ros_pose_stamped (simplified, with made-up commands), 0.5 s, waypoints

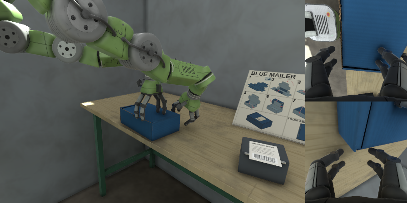R 690 -109 853, 22 50 -84, -13 86 49, 60, tips 18 -38 146, 18 38 147, -18 38 146, -18 -38 147. L 519 -69 896, -3 0 -100, 100 2 -3, 106, tips 18 62 147, 18 -60 147, -18 -60 147, -18 62 146. Base. Camera 27 -616 1165, 65 71 -28, 74 -67 1
right_pose: {position: {x: 0.6898, y: -0.1094, z: 0.8530}, orientation: {x: -0.032, y: 0.957, z: 0.258, w: 0.126}}
right_gripper: {position: 0.0597}
right_thumb: {thumb_x: 0.0182, thumb_y: -0.0379, thumb_z: 0.1463}
right_index: {index_x: 0.0184, index_y: 0.0378, index_z: 0.1467}
right_middle: {middle_x: -0.0184, middle_y: 0.0378, middle_z: 0.1464}
right_ring: {ring_x: -0.0184, ring_y: -0.0380, ring_z: 0.1466}
left_pose: {position: {x: 0.5193, y: -0.0689, z: 0.8957}, orientation: {x: -0.699, y: -0.715, z: 0.012, w: 0.010}}
left_gripper: {position: 0.1055}
left_thumb: {thumb_x: 0.0183, thumb_y: 0.0616, thumb_z: 0.1467}
left_index: {index_x: 0.0184, index_y: -0.0600, index_z: 0.1470}
left_middle: {middle_x: -0.0184, middle_y: -0.0599, middle_z: 0.1468}
left_ring: {ring_x: -0.0184, ring_y: 0.0617, ring_z: 0.1462}
base: {forward: 0.0000, left: 0.0000, turn_left: 0.000}

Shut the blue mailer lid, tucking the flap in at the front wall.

right_pose: {position: {x: 0.6967, y: -0.1120, z: 0.8549}, orientation: {x: -0.032, y: 0.957, z: 0.258, w: 0.125}}
right_gripper: {position: 0.0483}
right_thumb: {thumb_x: 0.0182, thumb_y: -0.0299, thumb_z: 0.1463}
right_index: {index_x: 0.0184, index_y: 0.0298, index_z: 0.1467}
right_middle: {middle_x: -0.0184, middle_y: 0.0298, middle_z: 0.1464}
right_ring: {ring_x: -0.0184, ring_y: -0.0300, ring_z: 0.1466}
left_pose: {position: {x: 0.5176, y: -0.0681, z: 0.8976}, orientation: {x: -0.699, y: -0.714, z: 0.021, w: 0.024}}
left_gripper: {position: 0.1038}
left_thumb: {thumb_x: 0.0183, thumb_y: 0.0599, thumb_z: 0.1474}
left_index: {index_x: 0.0184, index_y: -0.0604, index_z: 0.1460}
left_middle: {middle_x: -0.0184, middle_y: -0.0603, middle_z: 0.1467}
left_ring: {ring_x: -0.0184, ring_y: 0.0596, ring_z: 0.1463}
